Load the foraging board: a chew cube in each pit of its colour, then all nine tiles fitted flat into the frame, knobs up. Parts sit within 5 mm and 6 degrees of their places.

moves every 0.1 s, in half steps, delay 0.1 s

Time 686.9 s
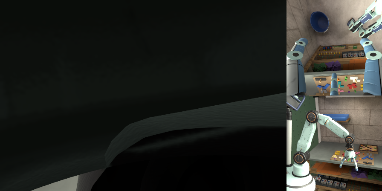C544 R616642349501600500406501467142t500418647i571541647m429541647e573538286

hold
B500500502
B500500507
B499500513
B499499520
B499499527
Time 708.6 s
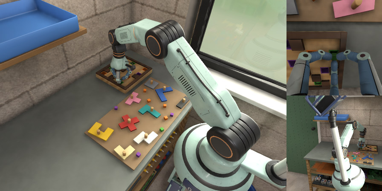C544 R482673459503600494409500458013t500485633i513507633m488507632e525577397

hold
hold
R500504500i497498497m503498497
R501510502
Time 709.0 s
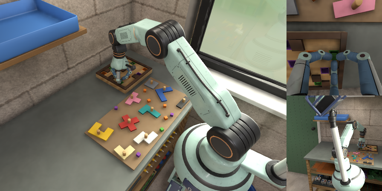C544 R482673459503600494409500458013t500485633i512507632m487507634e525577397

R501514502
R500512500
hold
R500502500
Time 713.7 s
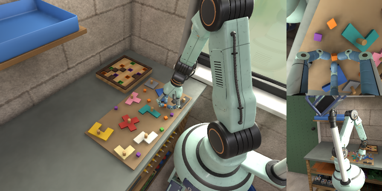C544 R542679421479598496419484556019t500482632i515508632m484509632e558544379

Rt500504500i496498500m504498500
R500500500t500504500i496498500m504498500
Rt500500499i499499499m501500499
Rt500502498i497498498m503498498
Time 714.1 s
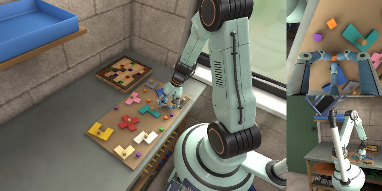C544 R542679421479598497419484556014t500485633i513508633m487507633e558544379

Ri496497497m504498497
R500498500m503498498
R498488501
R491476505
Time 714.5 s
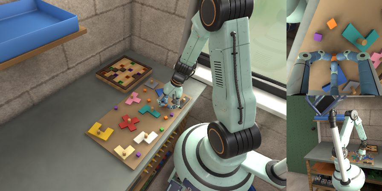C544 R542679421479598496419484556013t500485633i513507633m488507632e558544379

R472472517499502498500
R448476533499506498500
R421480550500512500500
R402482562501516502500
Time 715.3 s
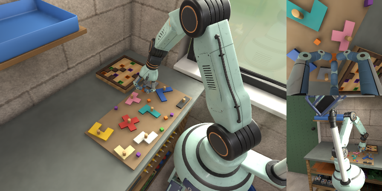C544 R510670442479598500430485570013t500485633i513507633m488507632e546549381

R383492574501528502500
R385494573503526501500
R385496575503524501500
R385498575501524502500
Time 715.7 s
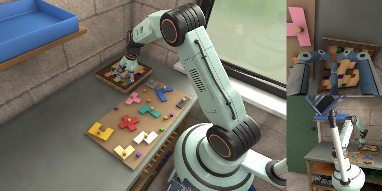C544 R485668458480598504445485582013t500485633i513507633m488507632e535561389

R390502571501522502500
R399504565501518504500
R416508554503512503500
R437512542
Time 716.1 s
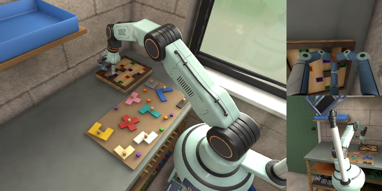C544 R462668473481598507458485590013t500485633i513507633m488507632e524581399

R461518526501502502500
R482522514i496497496m502499499
R496514506
R499506503
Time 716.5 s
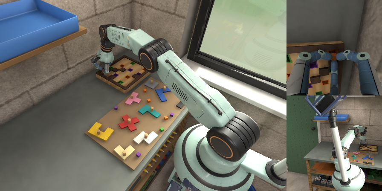C544 R455672478481598508460485590013t500485633i512507632m488507632e520598405

R500504500
R500504500
hold
hold
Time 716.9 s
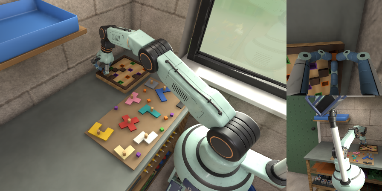C544 R455673478480598508460484590013t500485633i512507632m487507632e520598405

R500500500500492500500
R500500500502484499500
R503502501501480497500
R502504499501480497500
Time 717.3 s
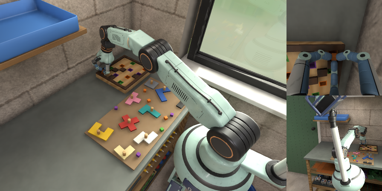C544 R455673478480598508453484587013t500485633i512507632m487507632e521599405

R500510500500488500500
R500514500
R500512500
hold
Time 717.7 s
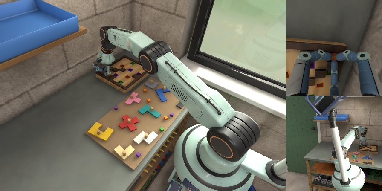C544 R455675478480598506446484583013t500485633i512507632m487507632e521601406

hold
hold
Rt500502499i498498499m501499499
Rt500501500i499499500m501500500
Rt500499500i501501500m499501500
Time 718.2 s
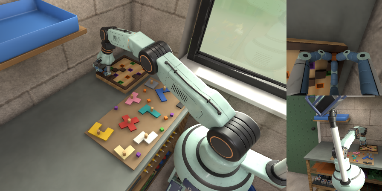C544 R455675478480598506447484583013t500485633i512507632m487507632e521601406

Rt500496500i503502500m497502500
hold
hold
R500498500
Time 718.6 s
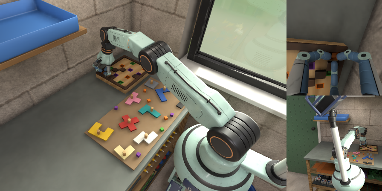C544 R455675478480598506447484583018t500482633i514508632m486508632e521601406

R502488499
R509476495t500497500i503501500m497502501
R525474482499504498500t500498500i503502500
R546480465499508496500
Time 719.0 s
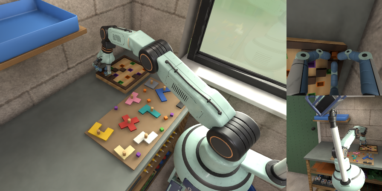C544 R457672477480598506447484583023t500480633i516509632m484510632e521594404

R570486449496514495500
R587490436495520493500
R598494427493524492500
R604496425492528490500
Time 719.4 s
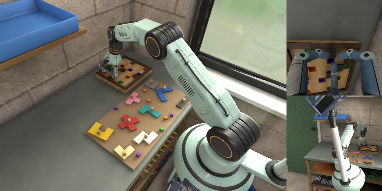C544 R470669467483598506455487588026t500479633i518510632m482511633e526576397

R606500424491530488500
R605502423492530486500
R605504423492530486500
R602506426493530488500
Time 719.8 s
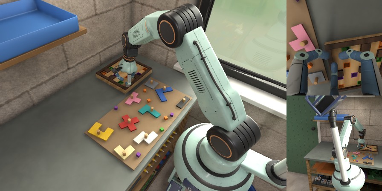C544 R492669450491600504474494596026t500479633i518510632m482511633e534559385

R594510431496526489500
R585512437496520491500
R568512450496512495500
R554514462497508497500
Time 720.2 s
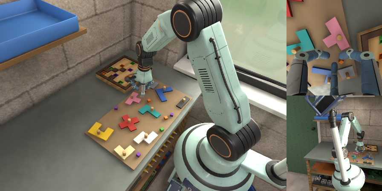C544 R513671435498600502493498600026t500479633i518510632m482511633e541549377

R533518479499504496500
R515518490
R505514496
hold
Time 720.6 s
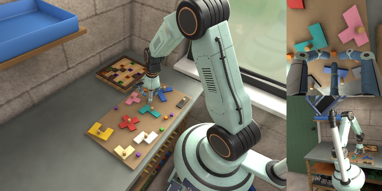C544 R521675429500600501496499600026t500479633i518510632m482511633e543548375

R500502500
hold
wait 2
R498506501
R498512501t500501499m500499499
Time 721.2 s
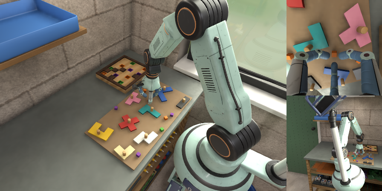C544 R521676429500600500496500600026t500479633i518510632m482511633e543548376

R500514500t500504499i497498499m503498498
R500514500t500506500i497498500m504497500
R500510500i496498501
Rt500503501i497498501m503498501
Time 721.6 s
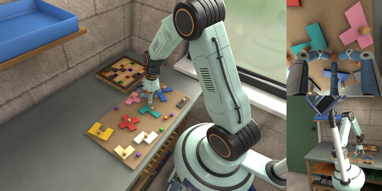C544 R521678429500600500496500600021t500483632i516509632m484509632e541549377

Rt500504500i496498500m504498500
Rt500504500i496497500m504498500
Rt500504500i496497500m504498500
Rt500501499i498499499m502499499
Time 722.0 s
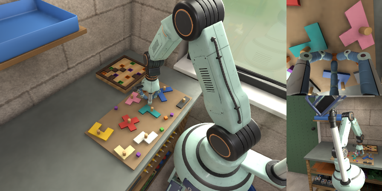C544 R521679429500600500496499600013t500487633i513508633m487507633e541550377

Rt500502497i496498496m504498496
R500502500
R498490501i496498497m504498497
R494478507
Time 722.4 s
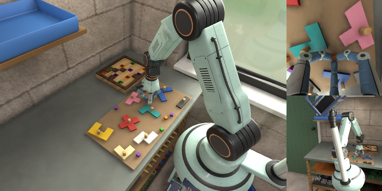C544 R521679429500600500496500600013t500486633i513507633m487507633e541549377

R483476524500496500500
R468480545500490500500
R451482568500484500500
R440482583500478500500
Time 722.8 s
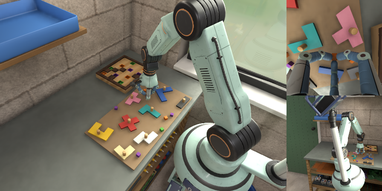C544 R517674434500600501493499600013t500486632i513507633m487507632e541550378

R431484593500472500500
R429484598501468502500
R435492592501470502500
R442498583503476501500
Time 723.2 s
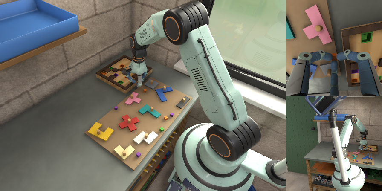C544 R503670454500600500473500596013t500486632i513507633m487507633e536560389

R450506569503482501500
R460510552503488501500
R473512536
R485510521501498502500
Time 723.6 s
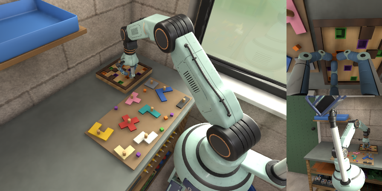C544 R492671470500600501459499591013t500486632i513507633m487507633e531576401

R493508509
R499506503
R500502500
R500502500
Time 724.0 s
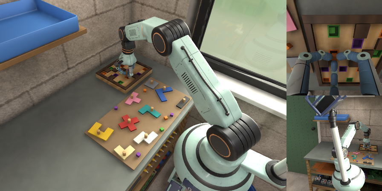C544 R490673472500600501459499591013t500486632i513507633m487507633e530578402

Rt500502499m503497498
hold
hold
R501506497
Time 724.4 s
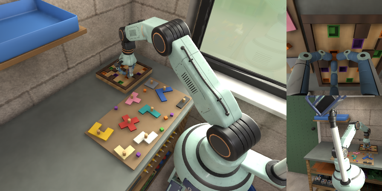C544 R490673472500600501459499591013t500486633i513507632m487507633e530578402

R500514496502500499500
R501518497
R499518498
R500510500
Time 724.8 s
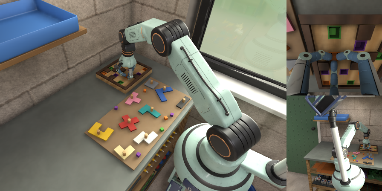C544 R491676472500600502459498591013t500486633i513507632m487507633e530578402

hold
hold
hold
Rt500501499i498499499m502499499
Rt500501500i499500500m501500500
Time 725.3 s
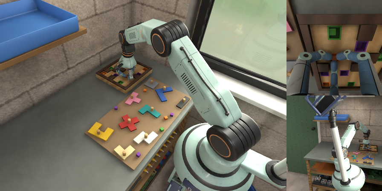C544 R491677472500600502459498591013t500486633i513507632m487507633e530579402

Rt500498500i502501500m498501500
Rt500496500i504502500m496502500
Ri503502500m497502500
Rt500497500
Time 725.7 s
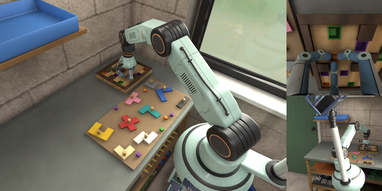C544 R491677472500600502459498591018t500483633i515508632m485508633e530578402

hold
hold
R499494498
R500482494
R498476477500496500500t500497500i502501500m498502500
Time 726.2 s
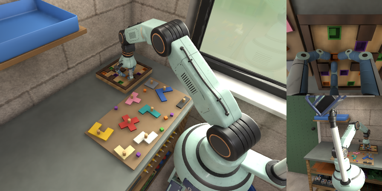C544 R490676471500600502459498591021t500482633i516509633m484509633e530578402

R493478454500490500500
R487484423500480500500t500498500i502501500m498501500
R483490395499470498500
R480494377497462499500
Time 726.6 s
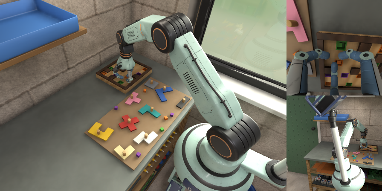C544 R488672459500600502449498586025t500479633i518510633m482511633e529570394

R478496367498456501500
R480500371498456501500
R483504378499462498500
R484506393499470498500
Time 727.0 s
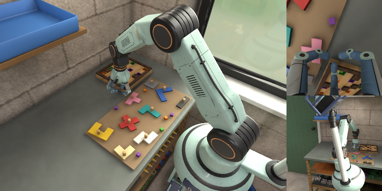C544 R483671431499600502425498566026t500479633i518510633m482510633e527559377

R486508413498478501500
R489512440498488501500
R494516468497496499500
R496516484
